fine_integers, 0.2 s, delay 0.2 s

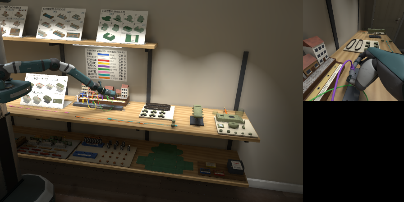R 681 540 111, 6 67 -74, 100 -4 4, 1, tips 18 35 107, 19 58 108, 6 45 63. Base. Camera 1280 -1374 822, -12 93 -35, 99 15 4
68110,53954,11062,-18297,-17844,-7486,139,1843,3494,10662,1937,5752,10762,641,4515,6258,0,0,0

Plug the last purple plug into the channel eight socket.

68156,54572,6156,-18238,-17733,-7564,0,2014,5261,9576,2152,4199,9765,642,4487,6217,10,0,0
